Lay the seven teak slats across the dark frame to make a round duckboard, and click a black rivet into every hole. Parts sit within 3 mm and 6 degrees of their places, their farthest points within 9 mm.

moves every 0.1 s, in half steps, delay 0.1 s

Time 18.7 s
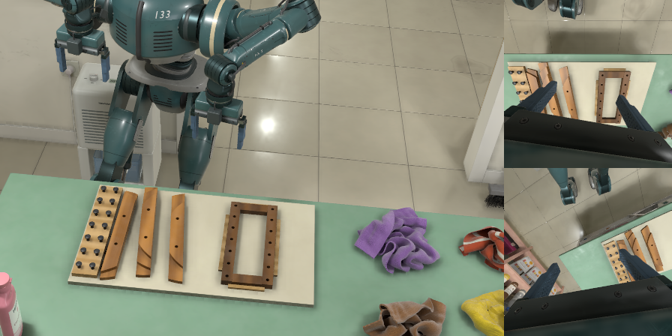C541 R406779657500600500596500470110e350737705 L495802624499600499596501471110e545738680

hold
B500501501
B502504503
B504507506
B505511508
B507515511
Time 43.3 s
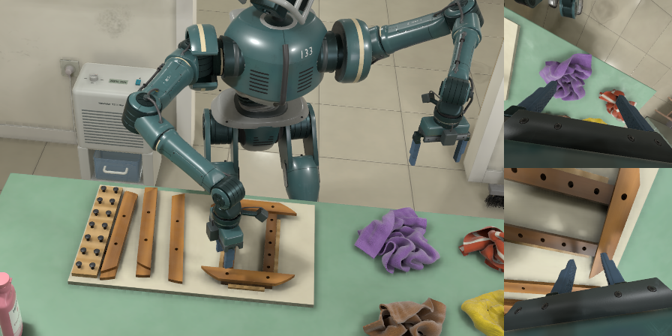C541 R499844564500600500543500410046e446773614 L634802615500600499598501519110e653738687

R446500534500460500500
R444500535501460502500
R443500533501462502500
R443500533500462500500
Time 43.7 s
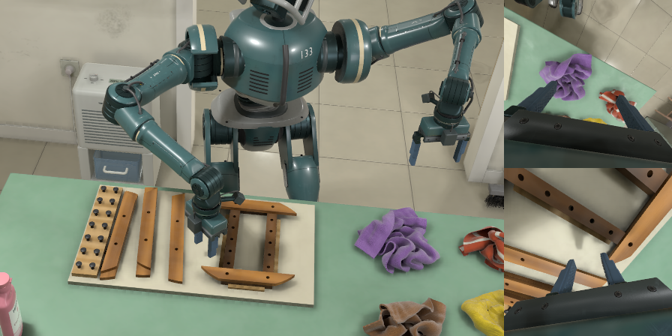C541 R487844571500600499568500426046e433772621 L634802615500600499598501519110e653738687

R444500535502460499500
R444500535503460501500
R445500532501462502500
R445500532500462500500
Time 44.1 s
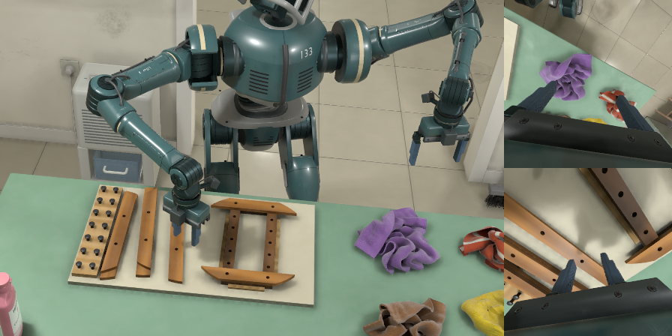C541 R475844579500600500586500449046e423773629 L634802615500600499598501519110e653738687

R443500533500460500500
R443500533500460500500
R444502535501462502500
R444502535501462502500
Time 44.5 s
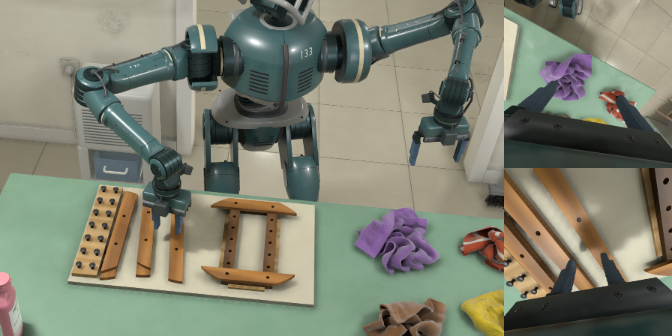C541 R463844586500600500597500477046e413775640 L634802615500600499598501519110e653738687

R445500532500462500500
R453498527500466500500
R465500523500474500500
R481500511501486502500
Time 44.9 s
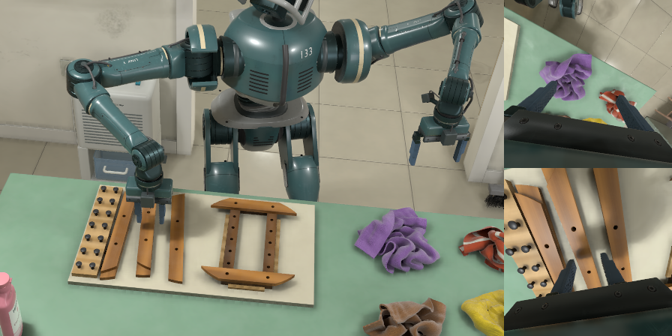C541 R453844592501600499600499501046e407777651 L634802615500600499598501519110e653738687

hold
R500500500
hold
hold
hold
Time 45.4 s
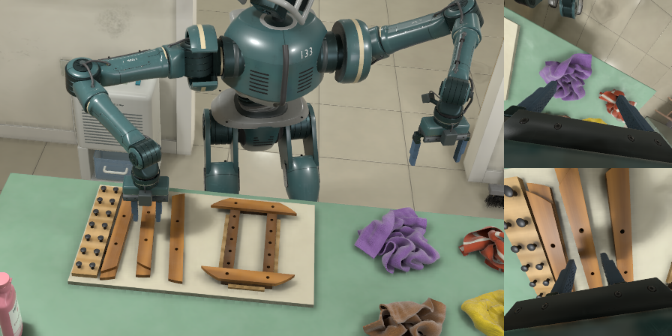C541 R452844593500600500600500503046e407777651 L634802615500600499598501519110e653738687

hold
R500514500
R498526501501500497500
R499528503
R499524503
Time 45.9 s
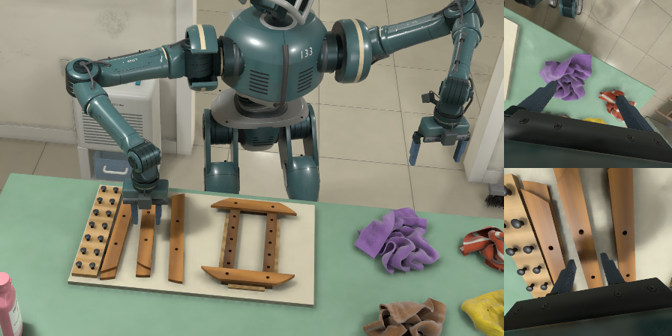C541 R452848593501600500600499503046e407778651 L634802615500600499598500519110e653738687

R500516500
R500510500
R500506500
hold
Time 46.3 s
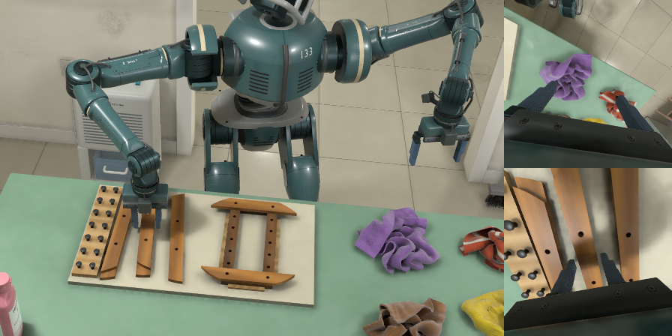C541 R452851593501600500600499503046e407778651 L634802615500600499598501519110e653738687

hold
R500500500500500500476
hold
hold
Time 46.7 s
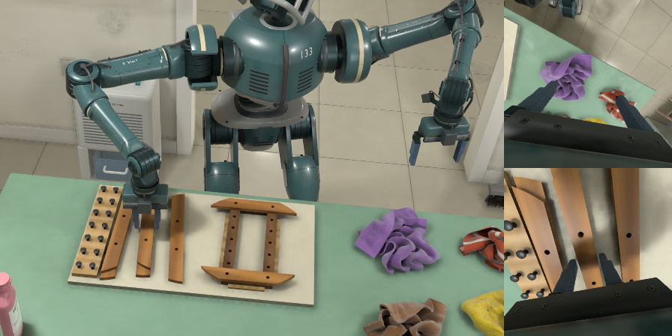C541 R452851593501600500600499503035e407778651 L634802615500600499598501519110e653738687

hold
hold
hold
R500484500e503490501
R502468499
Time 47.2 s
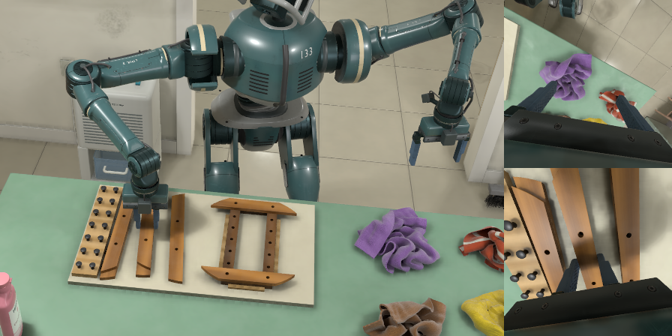C541 R452850593501600500600499503035e407777651 L634802615500600499598500519110e653738687

R510456501500510500500
R519456505500522500500
R535472508500530500500
R548490507500534500500
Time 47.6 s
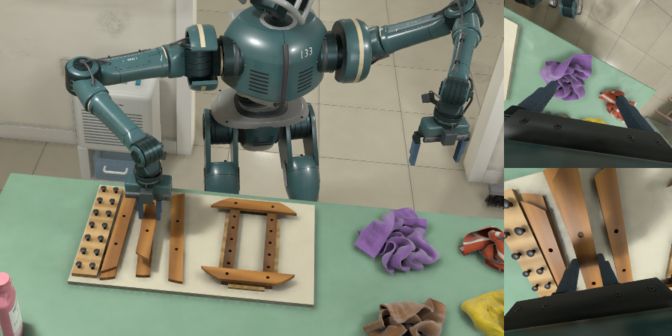C541 R456841594501600500599499489034e407776650 L634802615500600499598500519110e653738687

R553500508500536500500
R554500510500536500500
R554500510500536500500
R554500510500538500500
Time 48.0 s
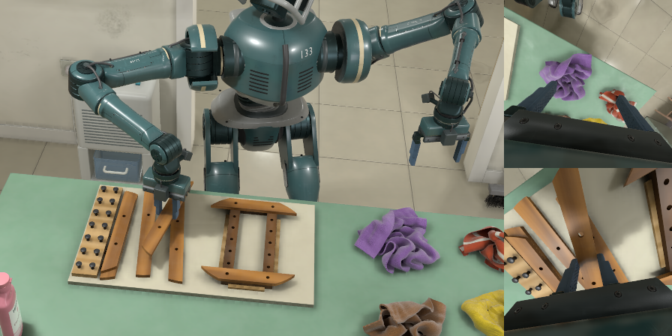C541 R468841596500600500593500463034e411775643 L634802615500600499598500519110e653738687

R554500510502538499500
R554500510502536499500e523484468
R554498510500536500500e528488465
R554498510498538501500e528494465
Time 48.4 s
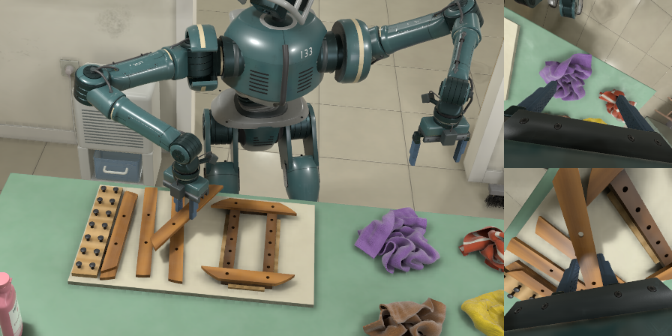C541 R480841598500600500579500439034e417772636 L634802615500600499598500519110e653738687

R553500508500538500500e529490467
R553500508499536498500
R554500510499536498500
R554498510500536500500
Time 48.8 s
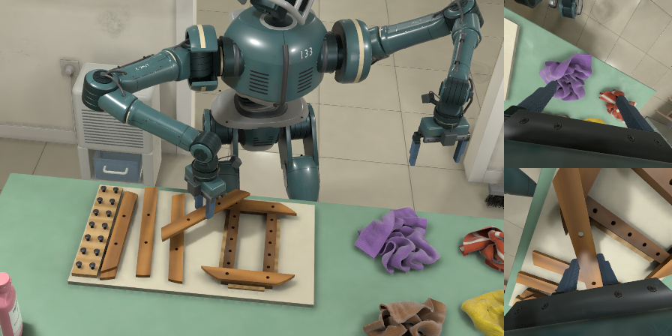C541 R491841600501600500559499419034e424771629 L634802615500600499598501519110e653738687

R553500511500538500500
R554500510500538500500
R554500510500536500500
R553498508499536498500
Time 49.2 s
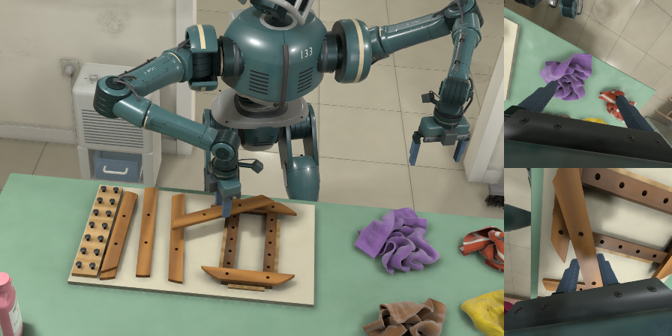C541 R503842602500600500535500406034e433770621 L634802615500600499598500519110e653738687

R553500508501538497500
R553500511502538499500
R553502511500536500500
R552504509500534500500e547492477
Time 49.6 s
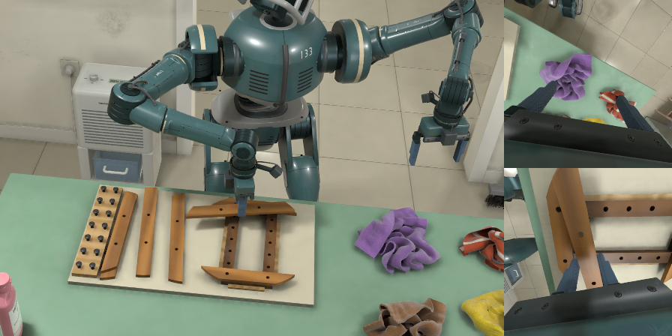C541 R515842604500600500507500400034e443770616 L634802615500600499598500519110e653738687

R538512506500528500500
R524518502500518500500
R510514501499508498500
hold
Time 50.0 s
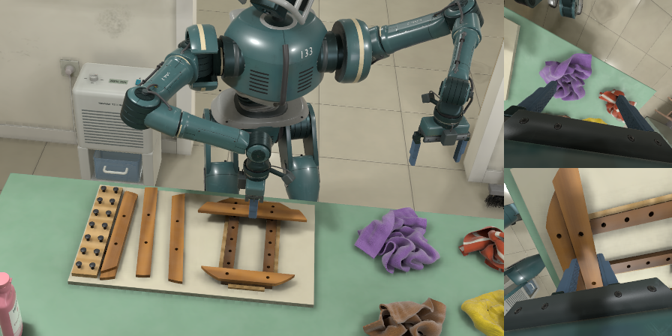C541 R521845605501600500493500400034e449770613 L634802615500600499598500519110e653738687

R501500502500500500500
R500500500
hold
hold
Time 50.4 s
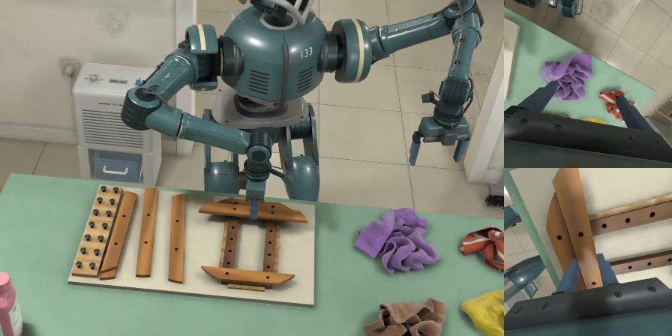C541 R521845605501600500493500400034e449770613 L634802615500600499598501519110e653738687

hold
R500504500
R502508499
R502512499501502502500
R500512500
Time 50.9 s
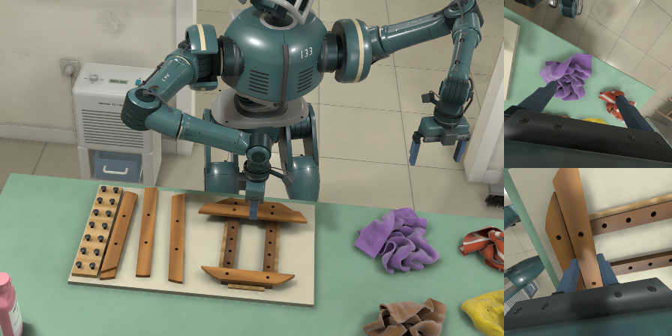C541 R521846605500600500492500400034e449771612 L634802615500600499598501519110e653738687

R500510500
hold
R500502500
R500502500500500500510
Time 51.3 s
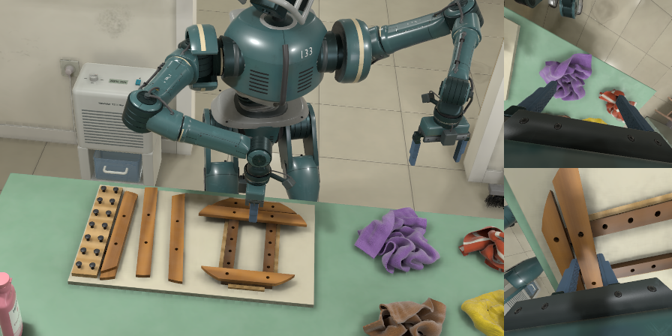C541 R521848605500600500492500400034e450772612 L634802615500600499598501519110e653738687

R500500500500500500507
hold
hold
hold
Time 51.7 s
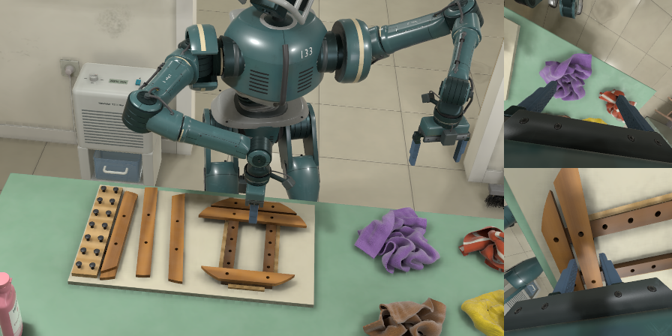C541 R521848605500600500492500400041e450772612 L634802615500600499598501519110e653738687

hold
R490486499500490500500
R477472497500480500500
R456478491500472500500
R436492486500466500500
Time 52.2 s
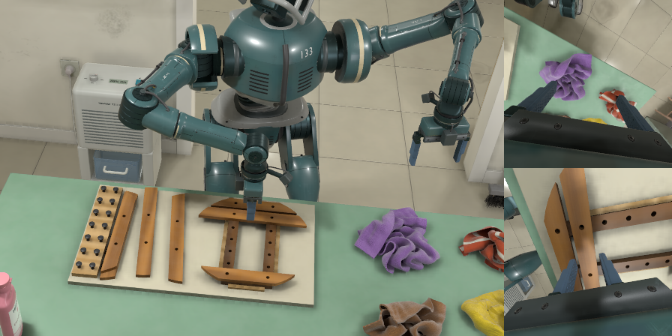C541 R516844604500600500505500400042e444770615 L634802615500600499598501519110e653738687

R426500485500464500500
R426500485500462500500
R427500487500462500500
R427500487500462500500e445500541
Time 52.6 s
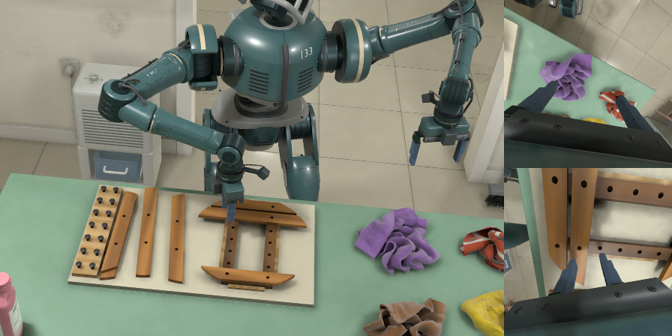C541 R500844601500600500532500405042e430772623 L634802615500600499598501519110e653738687

R426500485500462500500e453496542
R428500484500462500500e454500543
R427500487501464502500e455508545
R426500485499462503500e460510542
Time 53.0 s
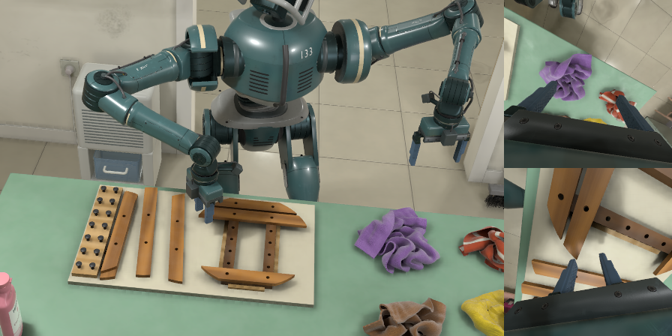C541 R484844598501600500557500418042e420772632 L634802615500600499598501519110e653738687

R426500485498462501500
R427500487500462500500
R427502487500462500500
R428500484500462500500
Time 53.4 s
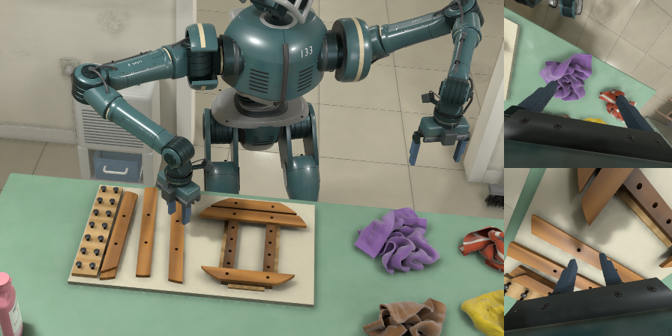C541 R468844595501600500578499437042e412774642 L634802615500600499598501519110e653737687

R426500485501462502500
R427500487501462502500
R429500486500462500500
R428500484498462501500
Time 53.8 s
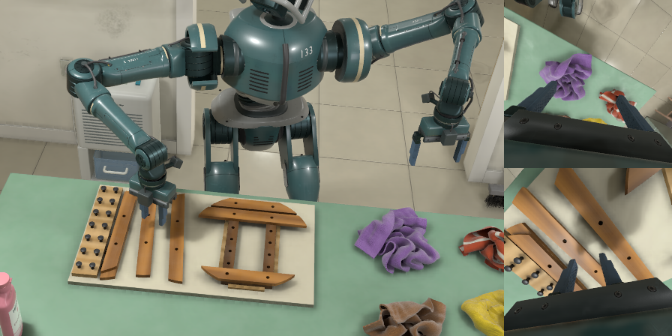C541 R452844592501600500592499461042e407776650 L634802615500600499598501519110e653737687

R426500485498462501500
R429500486500464500500
R443500489500470500500
R458500492501478502500
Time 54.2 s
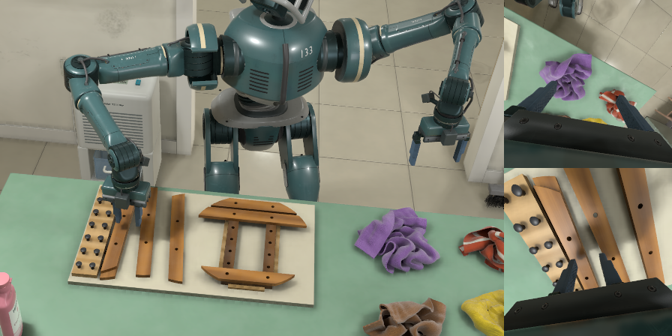C541 R438844589501600500599499486041e405777655 L634802615500600499598501519110e653737687

R477500497501488502500
hold
hold
hold
hold
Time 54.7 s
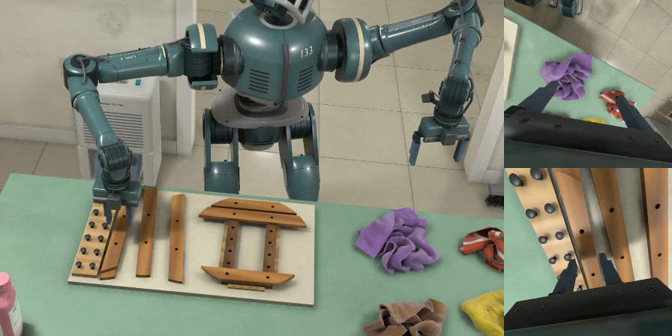C541 R435844589500600500600500491041e405777656 L634802615500600499598501519110e653737687

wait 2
R499512498
R499524498
R500526500
R500522500
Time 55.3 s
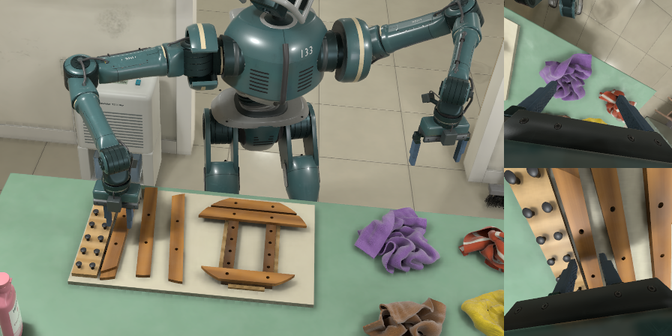C541 R435847588500600500600500492041e405778655 L634802615500600499598500519110e653737687

R500516500
R500512500
hold
hold
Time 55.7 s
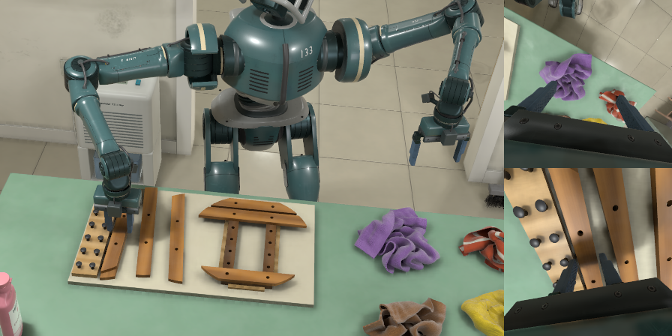C541 R435850588500600500600500491041e405778655 L634802615500600499598501519110e653737687

R500500500500500500480
hold
hold
hold
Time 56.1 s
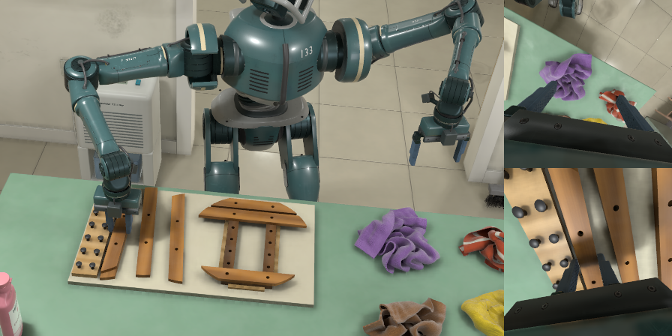C541 R435850588500600500600500491035e405778655 L634802615500600499598501519110e653737687

hold
hold
R500484500
R503468501
R516456495499510498500
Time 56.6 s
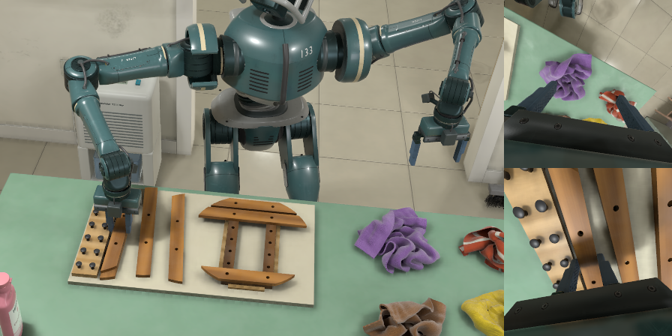C541 R435848588500600500600500491035e405778655 L634802615500600499598500519110e653737687

R531454489500522500500
R551470484500532500500e514484469 Le498500501
R565490480500536500500
R570498477500536500500
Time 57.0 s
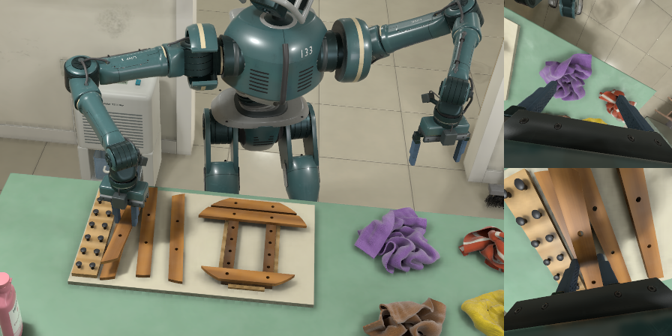C541 R443841586500600500596500474035e408775649 L634802615500600499598500519110e652737687

R571502479500536500500
R571500479500538500500
R571500479499538498500
R571500479499538498500e537486453
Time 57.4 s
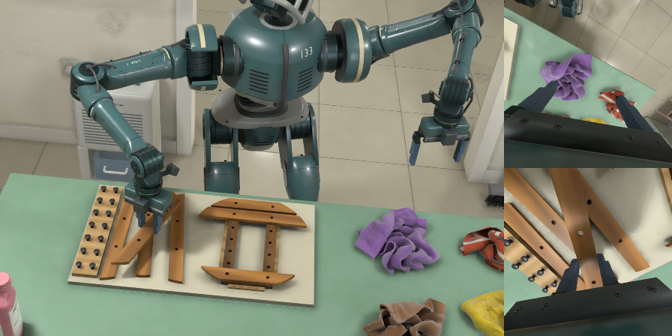C541 R459841581500600500585500448035e415774638 L634802615500600499598500519110e652737687

R568500478500538500500
R568498478500538500500
R570500480500536500500
R571500479498536501500
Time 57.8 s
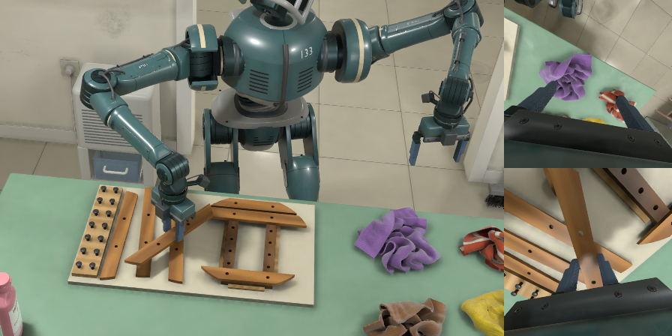C541 R474841577500600500567500426035e424771628 L634802615500600499598500519110e652737687

R571498479497538499500
R571498479499538498500
R568500478500538500500
R570500477500538500500e559490466
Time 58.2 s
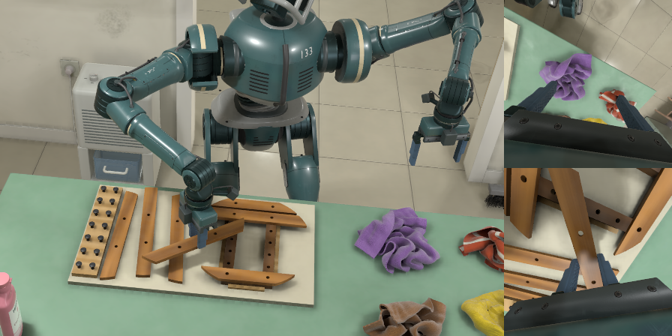C541 R489841572500600500544500410035e436771619 L634802615500600499598500519110e652737687

R571498479499536498500
R570498480500536500500
R570500480500538500500
R568502478500538500500
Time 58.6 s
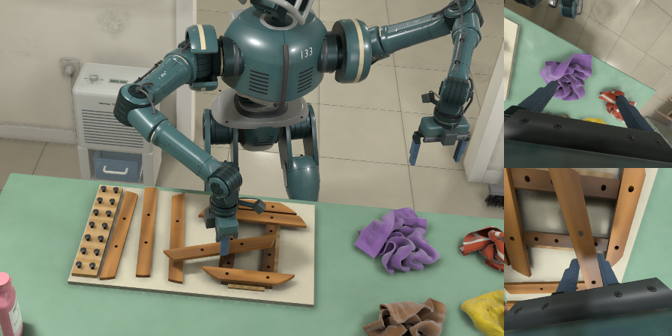C541 R504841567500600500517500402035e450770612 L634802615500600499598500519110e652738687

R567504479500536500500
R549512485500526500500
R530518492497516499500
R511514496
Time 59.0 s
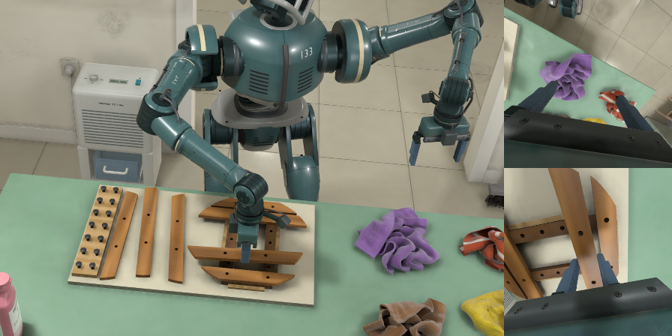C541 R516843563499600500494500400035e460772609 L634802615500600499598500519110e652738687

R502506499
R500500500500500500500
hold
hold
hold
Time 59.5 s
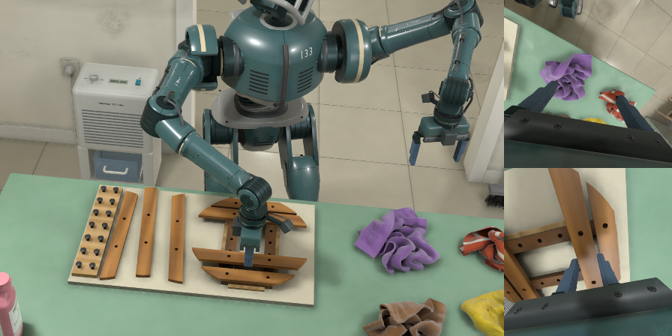C541 R517844563500600500492500400035e461772609 L634802615500600499598501519110e652738687

hold
R500504500
R500510500502500499500
R500514500
R501512502
R501510502
